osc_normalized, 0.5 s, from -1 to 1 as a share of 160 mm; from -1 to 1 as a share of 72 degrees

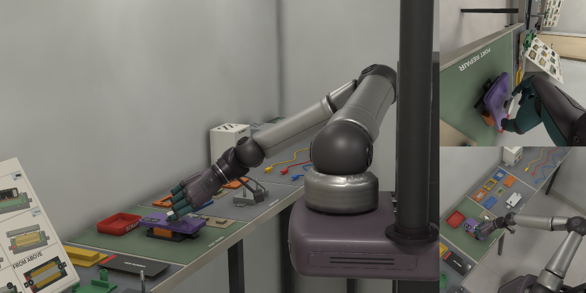R 467 -306 58, 75 -28 -60, 30 95 -7, 36, tips 15 11 124, 15 81 125, 6 43 74, -10 40 66, -21 39 60. Camera 43 1336 638, 18 -95 -24, -98 -17 -4

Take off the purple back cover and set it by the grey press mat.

[0.011, 0.001, 0.007, 0.035, -0.025, -0.020, 0.28, -0.002, 0.006, 0.001, 0.000, 0.000, 0.000, 0.000, 0.000, 0.000, 0.000, 0.000, 0.000, 0.000, 0.000, 0.000]
